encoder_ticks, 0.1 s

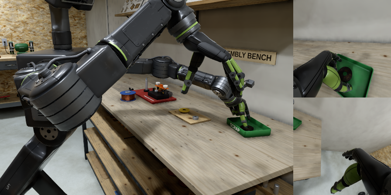R joints 99 52 -63 104 -105 98 -134, 502 -249 292, 0 0 -100, 100 0 0, 96, tips 15 -12 123, 21 106 124, 4 106 125, -13 107 122, -28 104 102. L joints 85 19 -97 54 46 -72 123, 727 222 40, 40 -13 -91, -37 -93 -3, 55, tips 16 1 124, 15 -95 125, 6 -43 67, -10 -41 59, -22 -40 53. Torso joints 390. Base. Camera 428 -825 435, -13 95 -27, 99 13 -1
3179,2643,1334,3227,853,3165,526,96,15,-12,123,21,106,124,4,106,125,-13,107,122,-28,104,102,3016,2265,942,2657,2567,1228,3445,55,16,1,124,15,-95,125,6,-43,67,-10,-41,59,-22,-40,53,390,0,0,2048

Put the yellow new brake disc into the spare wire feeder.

3180,2643,1334,3229,853,3167,528,96,15,-12,123,21,106,124,4,106,125,-13,107,122,-28,104,102,3041,2388,949,2845,2559,1206,3441,57,15,3,124,15,-95,126,6,-43,73,-10,-40,62,-22,-39,57,390,0,0,2048
